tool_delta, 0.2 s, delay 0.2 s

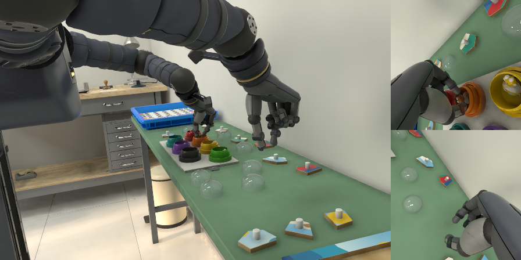R 124 163 582, 0 100 0, 74 0 67, 12, tips 15 28 124, 15 66 125, 7 44 74, -10 41 66, -21 39 60. L 0 250 1048, -24 93 29, -77 0 -64, 8, tips 16 -31 124, 16 -64 125, 7 -44 68, -10 -41 60, -22 -41 54. Base. Camera 301, -2 22 97, 100 8 0

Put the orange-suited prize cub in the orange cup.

R500500500500500500501t500500500i500500500m500500500r500500500l500500500 L499500498500500500506t500504500i500497500m500500500r500500500l500500500 B500500500
